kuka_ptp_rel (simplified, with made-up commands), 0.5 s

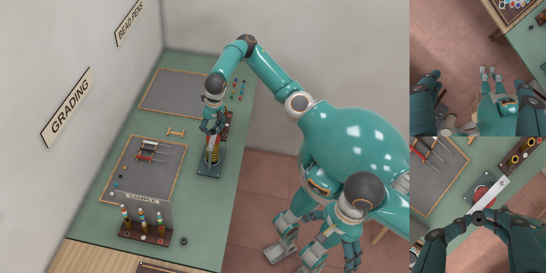R joints 82 112 -48 122 113 -93 -143, 355 -386 238, 0 0 -100, -100 0 0, 17, tips 0 -18 145, 12 17 146, -12 17 146. L joints 143 72 -80 87 -56 115 -36, 431 218 444, 0 0 -100, 0 -100 0, 126, tips 0 75 145, 12 -74 147, -12 -74 147. Torso joints 435. Base. Camera 878 341 1222, -37 -55 -75, -84 54 2

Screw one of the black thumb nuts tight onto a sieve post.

R: PTP_REL {A1 2.81, A2 15.58, A3 -9.44, A4 4.48, A5 3.41, A6 6.03, A7 -14.77}
R: GRIP(2.5)
L: PTP_REL {A1 -0.04, A2 -0.05, A3 -0.02, A4 -0.06, A5 -0.03, A6 -0.02, A7 -0.03}
